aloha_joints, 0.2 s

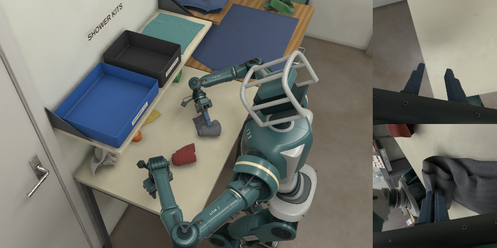R joints 65 50 -82 84 -49 93 -17, 370 -184 824, -61 58 -54, 39 -37 -84, 4. L joints 94 70 -95 120 -91 84 -155, 397 289 888, 6 -3 -100, -43 -90 0, 38. Torso joints 321. Base. Camera -55 982 2255, 28 -59 -76, -91 -41 -1
[1.645, 1.218, -1.659, 2.092, -1.584, 1.475, -2.709, 0.35, 1.132, 0.872, -1.426, 1.465, -0.863, 1.621, -0.299, 0.03, 0.321, 0.000, 0.000, 0.000]

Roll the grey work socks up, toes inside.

[1.645, 1.217, -1.659, 2.092, -1.584, 1.475, -2.709, 0.35, 1.127, 0.874, -1.425, 1.460, -0.863, 1.617, -0.302, 0.04, 0.321, 0.000, 0.000, 0.000]
